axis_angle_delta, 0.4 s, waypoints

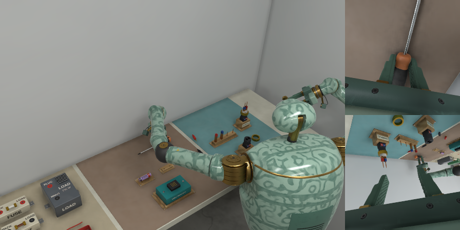R 507 -241 252, 27 77 -57, -94 34 0, 58. L 599 443 21, 0 0 -100, 93 36 0, 26. Base. Camera -854 760 1373, 76 -21 -61, -25 -97 2

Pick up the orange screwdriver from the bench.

right position: 0.0 0.0 0.0
left position: -1.4 -9.4 11.9; rotation: -0.60 0.16 -0.79 10.7; gripper: 0.0
base: 0.0 0.0 0.0
